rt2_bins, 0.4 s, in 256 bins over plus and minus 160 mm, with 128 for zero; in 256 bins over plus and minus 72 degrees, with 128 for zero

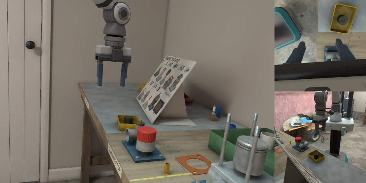R 604 -38 174, 0 0 -100, 94 -33 0, 70. Camera 123 -641 307, 70 69 -20, 71 -69 10

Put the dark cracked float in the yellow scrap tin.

1 128 128 128 128 128 128 92
